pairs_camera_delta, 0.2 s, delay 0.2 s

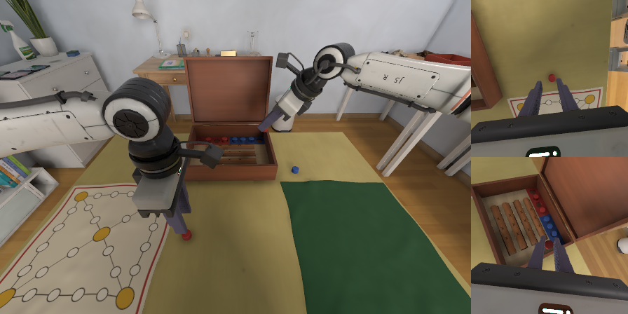R 94 -106 579, -41 34 85, 53 -67 52, 20. L -115 135 388, 0 74 67, 1 67 -74, 36. Base. Head 0 42. Camera 432, 0 -74 -67

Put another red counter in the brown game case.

R: position x=-80 y=-8 z=+8 rotation rx=+2.8 ry=-4.5 rz=-5.6 grip=-20 | L: position x=+0 y=+41 z=+26 rotation rx=-0.1 ry=+0.1 rz=-0.1 | base forward=+0 left=+0 turn_left=+0.0
